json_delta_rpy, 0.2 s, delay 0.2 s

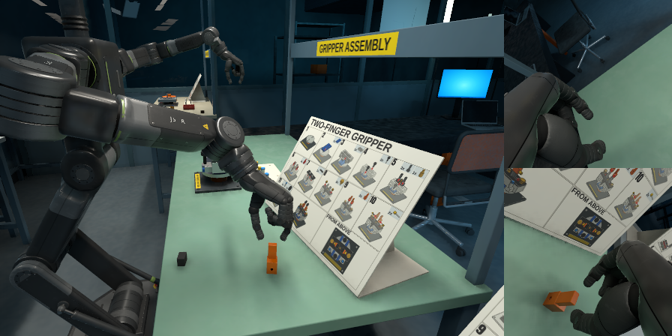R 443 -497 87, -7 -25 -96, 96 -27 0, 19, tips 15 23 124, 15 70 125, 6 43 74, -10 40 66, -21 39 60. L 510 424 327, 0 1 -100, -100 0 0, 17, tips 15 -24 124, 16 -69 126, 7 -43 74, -10 -40 66, -21 -39 60. Base. Camera 296 -995 429, 19 92 -35, 98 -20 0

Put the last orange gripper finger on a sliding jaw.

{"right": {"position": {"x": 0.3, "y": -0.2, "z": -18.9}, "rotation": {"roll": 0.0, "pitch": 0.2, "yaw": -0.5}}}
